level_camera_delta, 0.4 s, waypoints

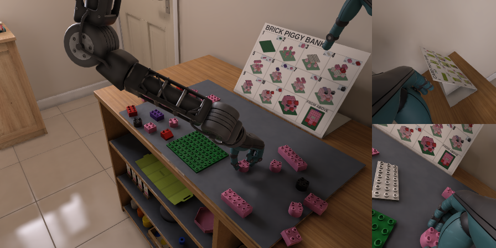R 160 584 626, 0 100 1, 88 -1 48, 31, tips 15 23 124, 24 69 125, 6 69 125, -10 40 67. L 313 207 515, 0 100 0, -60 0 80, 96, tips 15 12 123, 21 -106 124, 4 -106 125, -13 -107 122. Base. Camera 614, -1 58 82, 100 1 0

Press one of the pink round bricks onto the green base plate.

R500500500500500500494t500500500i500494500m500498499r500500500 B500500500
